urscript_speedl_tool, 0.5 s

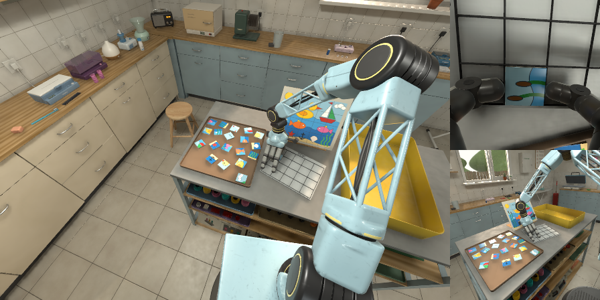R 298 825 624, 17 97 -18, -60 -4 -80, 47, tips 0 -36 158, 30 114 166, 0 34 161, -30 118 163. Base. Camera 844, 0 78 63, 100 0 0

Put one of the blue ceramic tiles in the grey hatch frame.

speedl(in_tool([0.001, -0.003, -0.032, 0.00, 0.00, 0.00]), a=5)
rq_move(172)
set_thumb([0.000, 0.000, 0.000])
set_index([0.000, 0.002, -0.001])
set_middle([0.000, 0.000, 0.000])
set_ring([0.000, 0.001, 0.000])
set_base([0.000, 0.000, 0.000])
